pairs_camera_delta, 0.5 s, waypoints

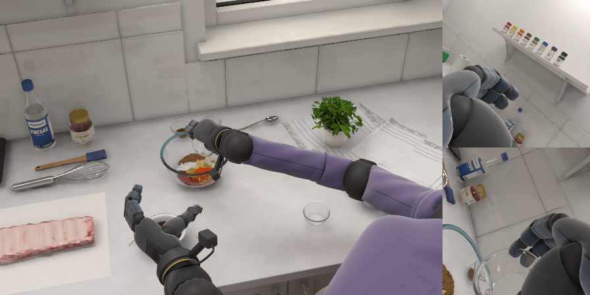R -42 -15 1540, 2 20 98, -76 -64 15, 56, tips 16 3 106, 26 75 107, 7 75 107. L -91 92 990, 20 -52 83, 97 24 -8, 83, tips 17 11 104, 26 -92 107, 7 -92 107. Camera 2063, -4 -77 -64

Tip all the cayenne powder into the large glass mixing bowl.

R: position x=+14 y=+37 z=-34 rotation rx=-16.3 ry=-4.6 rz=+13.5 grip=-15 thumb thumb_x=+2 thumb_y=+15 thumb_z=+0 index index_x=+0 index_y=-12 index_z=-1 middle middle_x=+0 middle_y=-5 middle_z=+0 | L: position x=+0 y=+0 z=+0
